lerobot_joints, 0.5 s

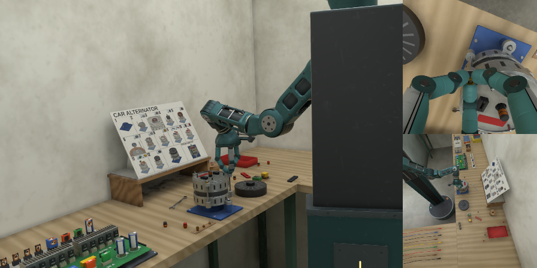R joints -64 37 66 -41 -106 -91, 354 403 148, 0 0 -100, -81 59 0, 5, tips 0 -10 152, 10 6 152, -10 6 152. Torso joints 822. Base. Camera -1073 107 552, 95 26 -18, 26 -96 -6
{"j1.pos": -64.1, "j2.pos": 36.8, "j3.pos": 66.2, "j4.pos": -41.4, "j5.pos": -106.5, "j6.pos": -90.9, "grip.pos": 3, "thumb_x.pos": 0.0, "thumb_y.pos": -10.0, "thumb_z.pos": 152.2, "index_x.pos": 9.8, "index_y.pos": 5.6, "index_z.pos": 152.1, "middle_x.pos": -9.5, "middle_y.pos": 5.5, "middle_z.pos": 151.9, "t1.pos": 821.9, "forward.pos": 0.0, "left.pos": 0.0, "turn_left.pos": 0.0}

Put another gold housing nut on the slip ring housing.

{"j1.pos": -64.1, "j2.pos": 36.9, "j3.pos": 65.8, "j4.pos": -41.4, "j5.pos": -106.3, "j6.pos": -90.8, "grip.pos": 5, "thumb_x.pos": 0.0, "thumb_y.pos": -11.0, "thumb_z.pos": 152.2, "index_x.pos": 10.9, "index_y.pos": 6.7, "index_z.pos": 152.2, "middle_x.pos": -10.7, "middle_y.pos": 6.6, "middle_z.pos": 151.9, "t1.pos": 821.8, "forward.pos": 0.0, "left.pos": 0.0, "turn_left.pos": 0.0}
